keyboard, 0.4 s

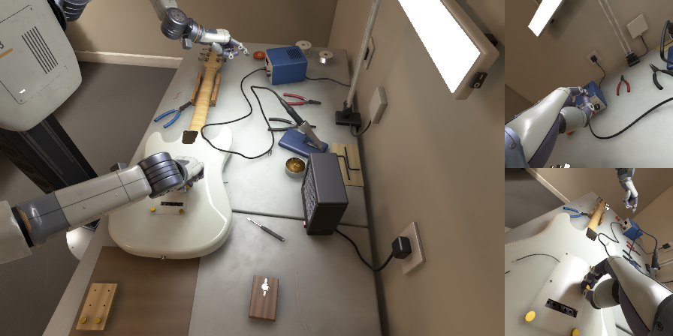R -181 636 427, -1 100 0, 14 1 99, 1, tips 16 40 123, 24 52 124, 6 59 125, -10 41 58, -21 40 52. L -80 578 938, 36 93 9, -90 38 -22, 0, tips 33 -78 94, 29 -110 121, 5 -40 64, -10 -37 59, -22 -37 54. Base. Camera 716, 0 79 61, 100 0 0

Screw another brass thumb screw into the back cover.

R> e22 x1 ring -1 1 -1
